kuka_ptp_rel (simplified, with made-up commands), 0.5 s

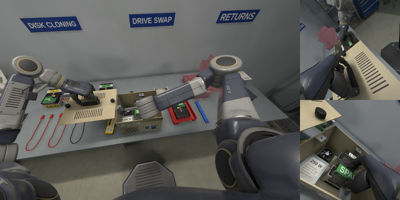R joints 19 91 -105 116 48 -85 105, 416 -28 953, -1 -2 -100, 100 -3 -1, 20, tips 16 29 124, 24 64 125, 9 63 125, -10 43 56, -22 42 51. L joints 55 70 -59 84 101 -102 -61, 459 237 1042, 0 0 -100, 3 100 0, 44, tips 16 -7 125, 15 -86 126, 6 -45 63, -10 -43 56, -22 -42 51. Torso joints 601. Base. Head -10 52. Camera 111 -12 1455, 60 -11 -79, -17 -98 0

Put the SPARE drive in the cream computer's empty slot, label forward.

R: PTP_REL {A1 0.11, A2 -0.46, A3 -0.61, A4 -0.31, A5 -0.73, A6 0.56, A7 -0.16}
R: GRIP(29.5)
R: SET_thumb({thumb_x -2.9, thumb_y -39.1, thumb_z 14.0})
R: SET_index({index_x 3.0, index_y 21.8, index_z 5.4})
R: SET_middle({middle_x 3.3, middle_y 21.2, middle_z 6.9})
R: SET_ring({ring_x 0.2, ring_y 0.2, ring_z 1.3})
L: PTP_REL {A1 -0.21, A2 0.08, A3 -0.03, A4 -0.34, A5 -0.03, A6 0.03, A7 -0.10}
L: GRIP(28.3)
